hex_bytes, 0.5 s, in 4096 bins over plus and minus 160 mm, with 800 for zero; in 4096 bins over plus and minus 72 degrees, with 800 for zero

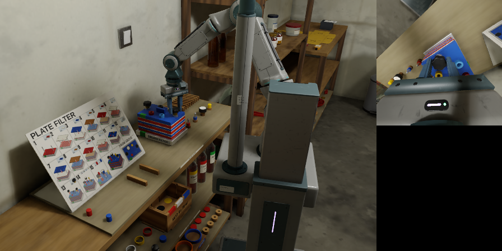R -58 672 1374, 2 100 0, -86 1 -50, 36. Base. Camera 833, 0 48 88, 100 0 0

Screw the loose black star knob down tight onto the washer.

8008007F77FE801C87FFF800800800
